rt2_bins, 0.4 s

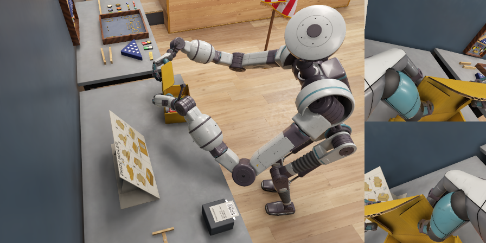R 871 -255 184, -11 84 -53, 99 11 -3, 7, tips 22 42 152, 29 68 154, 6 70 154. L 850 -81 186, 8 -85 -53, -99 -12 3, 13, tips 21 -35 152, 30 -64 154, 6 -73 153. Base. Camera 675 1175 1303, 4 -69 -72, -100 -3 -2

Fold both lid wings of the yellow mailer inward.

0 128 128 128 128 128 128 180 128 117 129 129 144 128 128 142 128 128 128 128 128 128 128 173 128 139 128 128 112 128 128 118 128 128 128 128
